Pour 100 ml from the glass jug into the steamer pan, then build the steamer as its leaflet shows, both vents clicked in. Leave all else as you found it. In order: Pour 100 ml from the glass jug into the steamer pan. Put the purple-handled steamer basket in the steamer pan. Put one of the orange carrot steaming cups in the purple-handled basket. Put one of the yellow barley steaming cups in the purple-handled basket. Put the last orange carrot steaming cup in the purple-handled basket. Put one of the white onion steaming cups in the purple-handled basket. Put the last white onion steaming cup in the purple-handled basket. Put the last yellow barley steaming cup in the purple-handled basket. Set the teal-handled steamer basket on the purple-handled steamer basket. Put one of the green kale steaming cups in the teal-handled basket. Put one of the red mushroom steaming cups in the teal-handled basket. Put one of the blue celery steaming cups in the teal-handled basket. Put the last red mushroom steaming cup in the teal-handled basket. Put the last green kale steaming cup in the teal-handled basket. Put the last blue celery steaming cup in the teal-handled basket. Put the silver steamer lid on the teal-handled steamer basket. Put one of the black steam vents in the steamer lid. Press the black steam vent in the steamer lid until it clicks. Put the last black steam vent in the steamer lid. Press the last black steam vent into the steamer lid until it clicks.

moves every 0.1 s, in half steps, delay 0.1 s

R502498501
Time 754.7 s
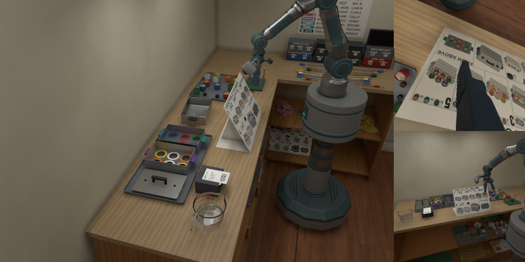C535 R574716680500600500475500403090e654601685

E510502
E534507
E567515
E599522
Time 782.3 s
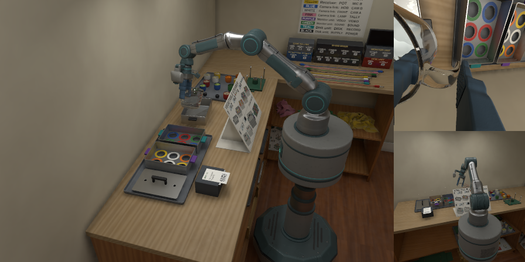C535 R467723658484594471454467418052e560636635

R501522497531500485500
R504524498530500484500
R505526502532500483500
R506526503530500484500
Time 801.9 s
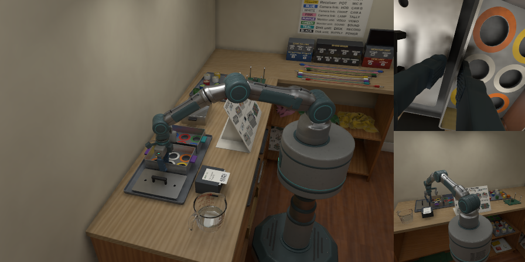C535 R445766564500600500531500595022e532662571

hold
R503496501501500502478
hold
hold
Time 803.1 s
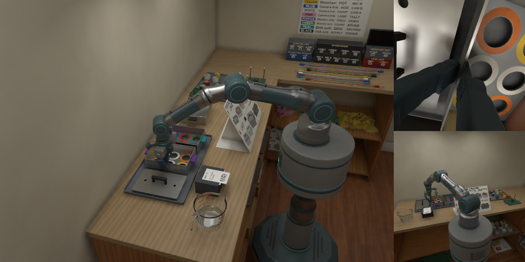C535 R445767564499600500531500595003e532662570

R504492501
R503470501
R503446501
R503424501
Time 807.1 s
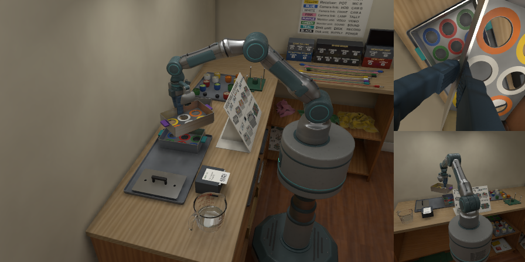C535 R466717614501600500548500412003e555626593

R524510546498538499500
R522508546498538499500
R521510545498536499500
R522510545500536500500
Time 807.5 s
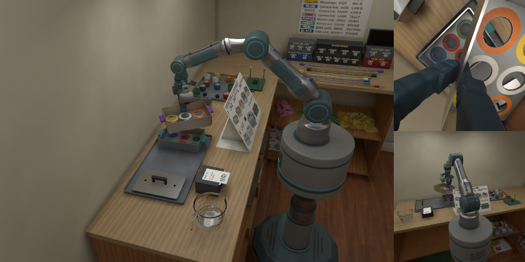C535 R470721624501600500521500402003e556625598

R522510545500536500500
R521510543498536500500
R522510543498538500500
R521510545500538500500
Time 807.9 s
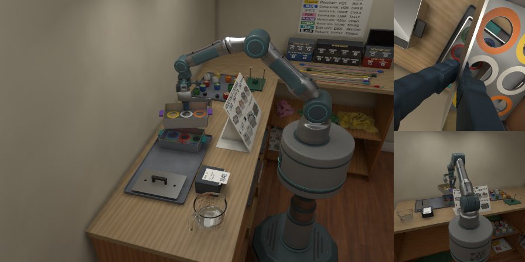C535 R474724633501600500493500400003e558626602

R521510544500536500500
R522510543498536500500
R521510544498536500500
R521510544498536501500
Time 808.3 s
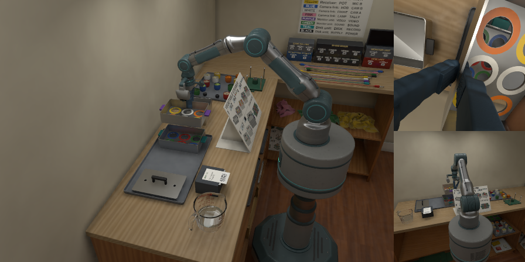C535 R478727643501600500465500406003e559626607

R520512544500538500500
R521512543500538500500
R521510543500536500500
R521508544498536501500
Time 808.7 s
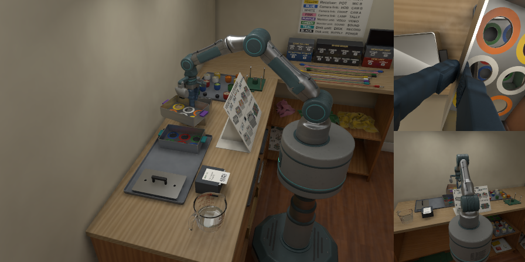C535 R482731653501600500440501420003e559628612

R521510545498536501500
R521510543500536503500
R521510542501536501500
R520508542500536500500
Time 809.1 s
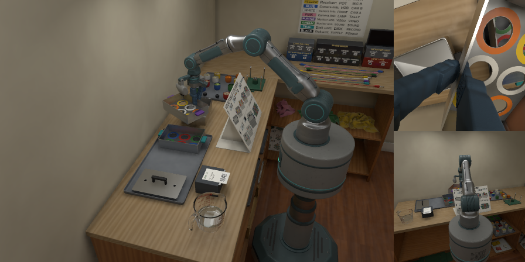C535 R486734663501600500420500440003e560630618

R519510543499538502500
R521512543499538502500
R521510542501536503500
R519508543501536503500
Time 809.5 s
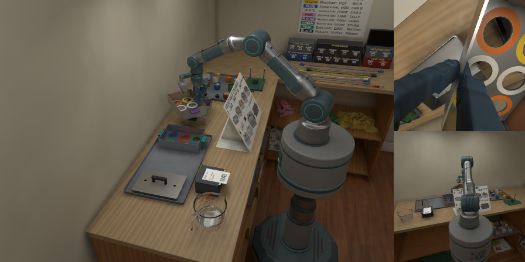C535 R491737673501600499406501465003e561633623

R519510543501536503500
R520512542500536500500
R520510543500536500500
R519508543502536502500
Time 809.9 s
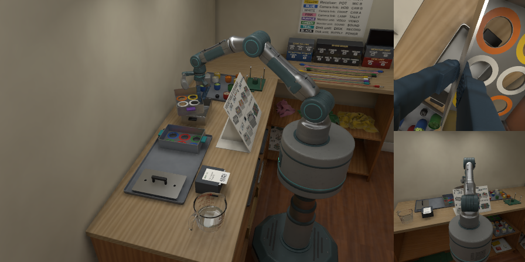C535 R495741683501600499400501492003e562636629

R520510541502536502500
R517508538500534502500
R515508533500530502500
R511502518502516502500
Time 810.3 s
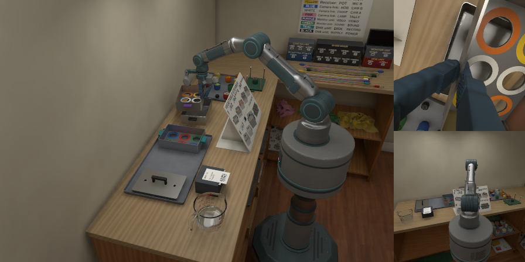C535 R498744692501600498402501519003e563640634

R505496505502504502500
hold
R501494496500500502500
R503498495501502504500
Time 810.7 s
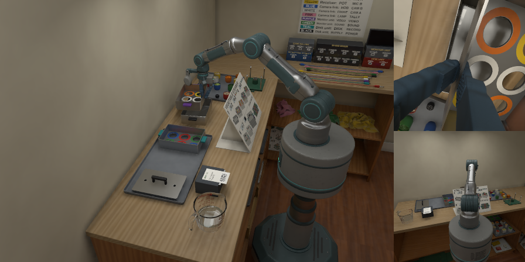C535 R499744694501600499403501524003e563641636

R520510489
R537522483503500503500
R535528483503498503500
R519526487
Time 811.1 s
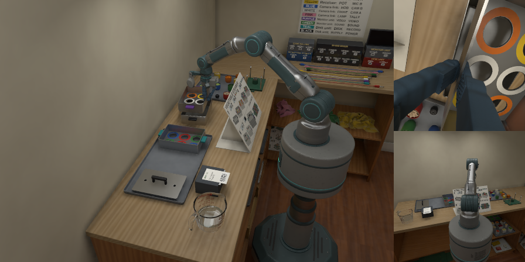C535 R504748692500600500403500524003e565638635

R506522492500500502500
R503518495
R501512498
R501512498
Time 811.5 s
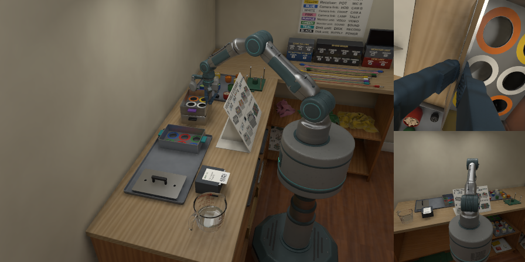C535 R506753691499600500403499524003e566638635

hold
hold
R500500498500500502510
hold
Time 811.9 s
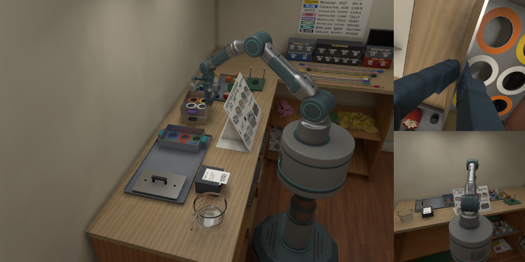C535 R506755691499600500403499524003e565639636

hold
hold
hold
R501492496
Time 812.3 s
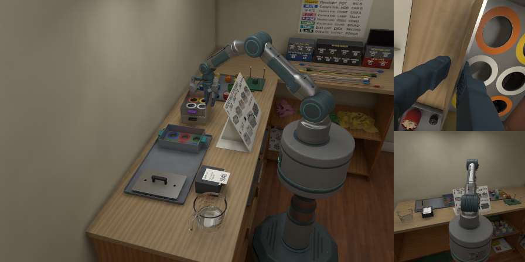C535 R505756691499600500403499524016e565639636

R499484496
R498454499
R501428498500498500500
R507426488500490500500
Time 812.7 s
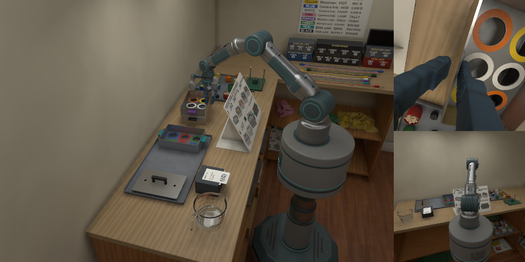C535 R505749691499600501403499524016e566638635

R513444478500478498540
R515466474500470498540
R518482471500468500540
R519490470500468500540
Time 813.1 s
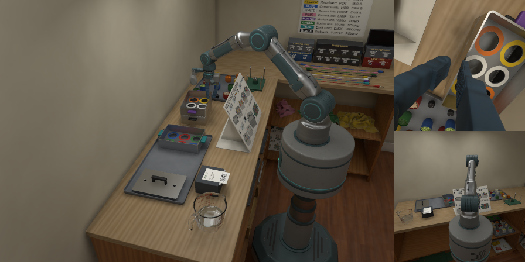C535 R508739687499600500400499507021e570630631

R517492473500470500528
R511494482498482500500
hold
R502498498500500498500
